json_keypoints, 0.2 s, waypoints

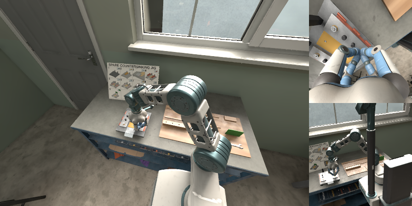R 379 371 68, 0 0 -100, -100 1 0, 5, tips 0 -12 157, 12 0 157, 0 12 157, -11 0 157. Base. Camera 17 182 729, 65 16 -74, 24 -97 0
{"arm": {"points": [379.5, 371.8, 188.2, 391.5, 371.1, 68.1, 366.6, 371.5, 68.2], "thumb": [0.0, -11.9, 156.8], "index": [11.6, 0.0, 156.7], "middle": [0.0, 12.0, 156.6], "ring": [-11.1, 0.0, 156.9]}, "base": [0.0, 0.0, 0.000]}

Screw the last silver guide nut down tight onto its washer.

{"arm": {"points": [379.4, 371.6, 188.1, 388.3, 375.1, 68.0, 370.1, 366.7, 68.1], "thumb": [0.0, -10.5, 156.3], "index": [8.5, 0.0, 155.0], "middle": [0.0, 9.0, 155.0], "ring": [-7.4, 0.0, 155.3]}}
